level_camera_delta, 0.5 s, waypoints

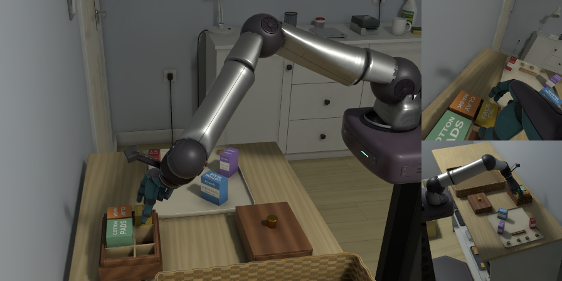R -153 638 931, -37 93 -5, -14 -1 99, 62, tips 15 8 124, 24 86 125, 6 86 125, -10 41 63, -22 40 57. Base. Camera 725, 0 45 90, 100 0 0

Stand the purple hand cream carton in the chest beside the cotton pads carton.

R553460576500520500508t500496500i500503500m500503500r500499503l501499502 B500500500
